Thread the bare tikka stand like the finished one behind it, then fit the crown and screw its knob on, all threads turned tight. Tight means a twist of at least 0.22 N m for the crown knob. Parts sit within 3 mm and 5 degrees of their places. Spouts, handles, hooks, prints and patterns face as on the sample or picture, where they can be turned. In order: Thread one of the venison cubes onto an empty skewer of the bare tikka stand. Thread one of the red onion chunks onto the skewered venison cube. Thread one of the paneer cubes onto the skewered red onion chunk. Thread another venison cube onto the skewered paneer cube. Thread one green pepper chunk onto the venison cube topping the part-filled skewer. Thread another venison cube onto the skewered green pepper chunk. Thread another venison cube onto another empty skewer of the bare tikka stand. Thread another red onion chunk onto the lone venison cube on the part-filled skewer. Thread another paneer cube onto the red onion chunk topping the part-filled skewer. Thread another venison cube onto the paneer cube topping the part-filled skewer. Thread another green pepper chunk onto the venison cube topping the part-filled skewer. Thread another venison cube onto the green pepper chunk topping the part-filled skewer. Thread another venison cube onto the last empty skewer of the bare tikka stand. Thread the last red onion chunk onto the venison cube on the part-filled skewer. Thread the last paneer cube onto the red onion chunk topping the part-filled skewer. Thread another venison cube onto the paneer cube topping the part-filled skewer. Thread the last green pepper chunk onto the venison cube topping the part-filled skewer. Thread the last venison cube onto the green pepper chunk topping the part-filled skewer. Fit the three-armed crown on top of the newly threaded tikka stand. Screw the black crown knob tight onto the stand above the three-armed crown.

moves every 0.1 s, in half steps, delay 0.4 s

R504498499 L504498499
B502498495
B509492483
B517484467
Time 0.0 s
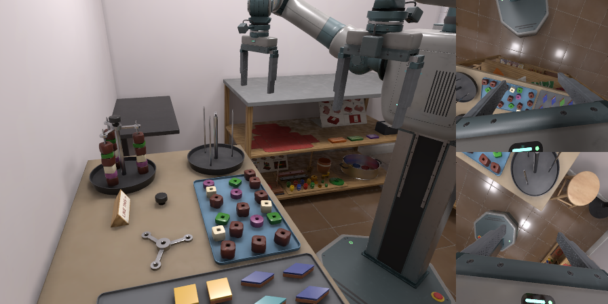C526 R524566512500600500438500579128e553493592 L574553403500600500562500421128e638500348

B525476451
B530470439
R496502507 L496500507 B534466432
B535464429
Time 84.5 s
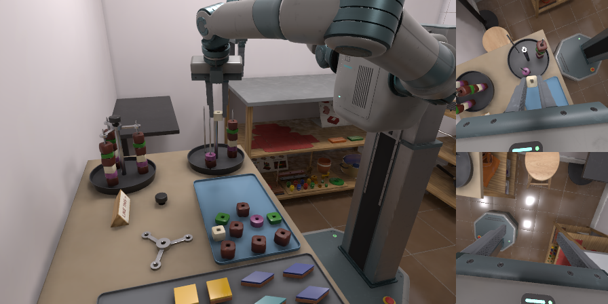C526 R507566581500600500475500597128e566494643 L489570460501595532600499501026e549502378

hold
hold
L503498499
L503500499
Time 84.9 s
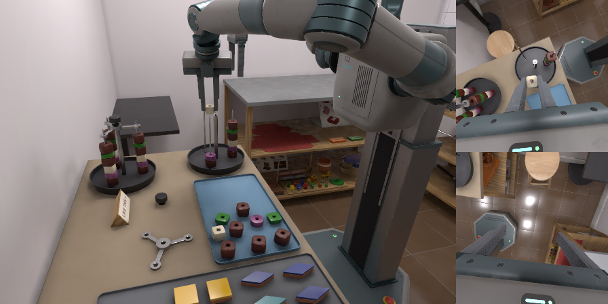C526 R507566581500600500475500597128e566494643 L485569466500595532600500501026e546502384

L503504497
L503512497
L503522497
L503540499
L503562499
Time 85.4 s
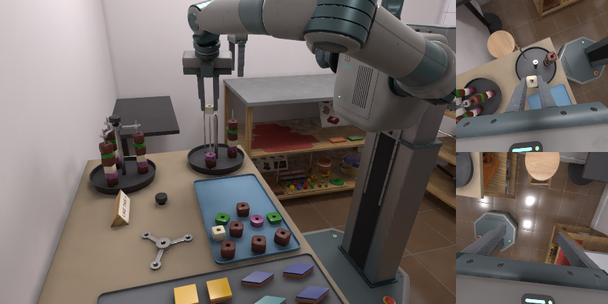C526 R507566581500600500475500597128e566494643 L485569466500595532600500501026e546502384

L503588499
L503612497e482556496
L503630497e479564499
L503638497e478568501
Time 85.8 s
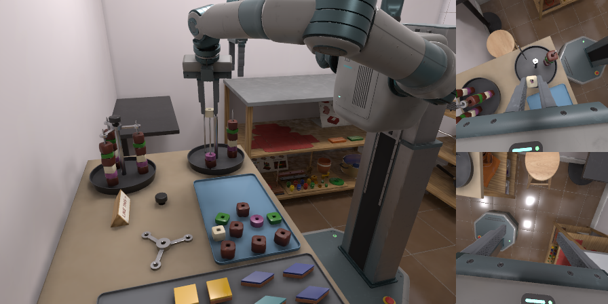C526 R507566581500600500475500597128e566494643 L485574466500595532600500501026e545505383

L503622497
L505594497
L505558497
hold
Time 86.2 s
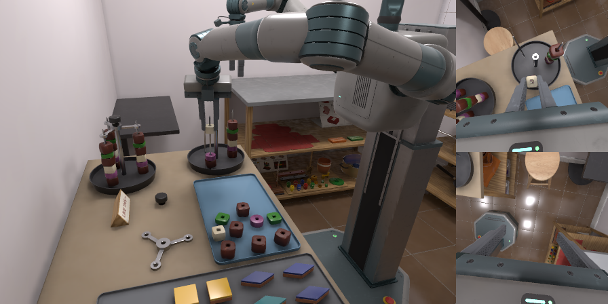C526 R507566581500600500475500597128e565494643 L485590466500595533600500501026e542514382

L503512497
L503506497
hold
hold
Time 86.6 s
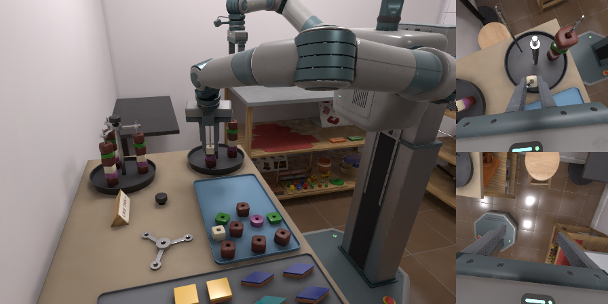C526 R507566581500600500475500597128e565494643 L485605465500595533600500501026e541520382

L503502497
L503498497498500499510
L503496497
hold
L503494499500500500500
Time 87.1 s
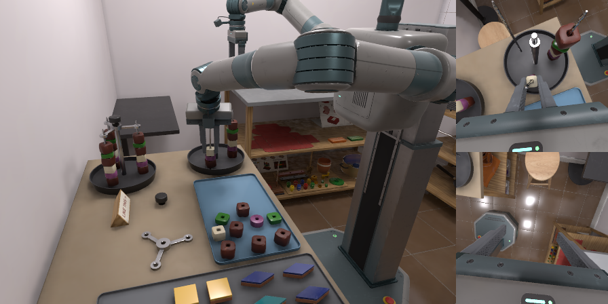C526 R507566581500600500475500597128e565494643 L485605465499594533600500501026e541520382

L503492499
L503472491
L506450477
L518444445
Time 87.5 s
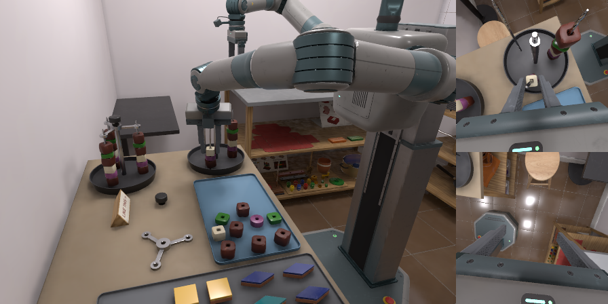C526 R507566581500600500475500597128e565494643 L485605465500595532600500501036e541520382

L534454410500498500505
L550476382500494500500e573488408
L557494367500492500500e584496401
L562510365500490500500e587504405
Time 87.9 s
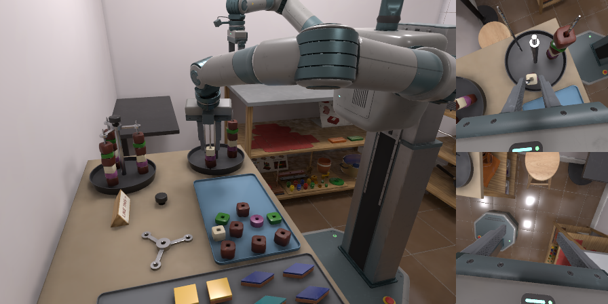C526 R507566581500600500475500597128e565494643 L485599462500595532600500501036e543517380

L562518365501490498500e593512407
L562524365501490498500
L562530367501490498500
L561542369498492499500
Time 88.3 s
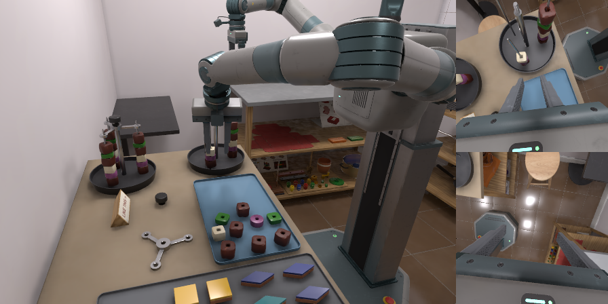C526 R507566580500600500475500597128e566494643 L493597442498595532600500505041e556516364

L558552376498492499500
L546560400498494499500
L534560429e546530469
L520544460500498500500
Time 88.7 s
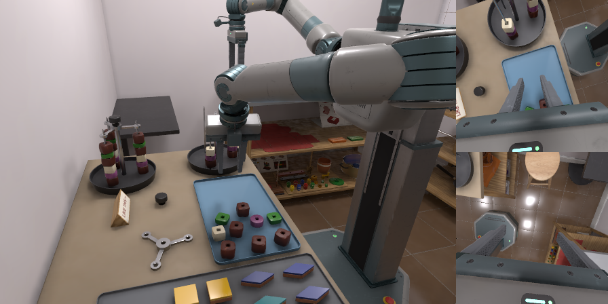C526 R507566581500600500475500597128e566494643 L503601420496594533599500511041e572520349

hold
hold
hold
hold
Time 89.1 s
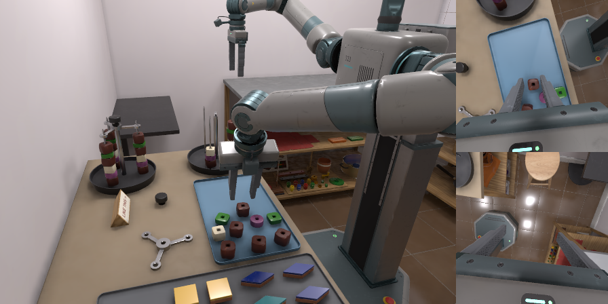C526 R507566580500600500475500597128e566494643 L509611406496595532599500513041e582525342

L503500499
L503504499
L502508501
L502510501
L502512501
L502514501
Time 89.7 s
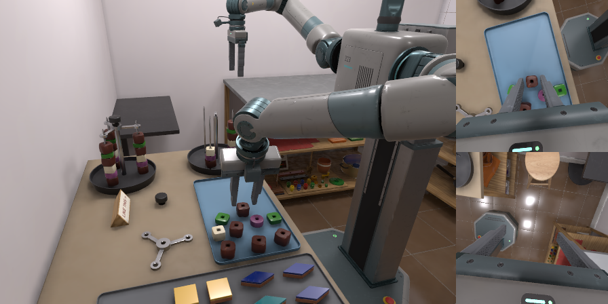C526 R507566580500600500475500597128e566494643 L509612406495595532599500514041e583525342

L502514501
L502514501
L503512499
L503512499
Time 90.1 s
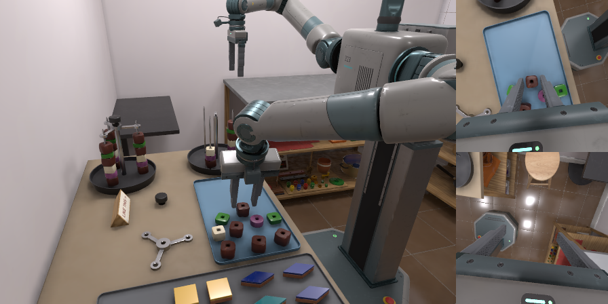C526 R507566580500600500475500597128e566494643 L509614406496595532599500514041e582526342

L503512499
hold
hold
L502500501
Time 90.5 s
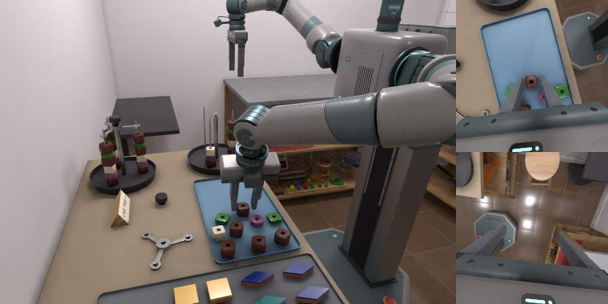C526 R507566580500600500475500597128e566494643 L509617406496595532599500514041e582528342

L502500501500500500486
hold
hold
hold
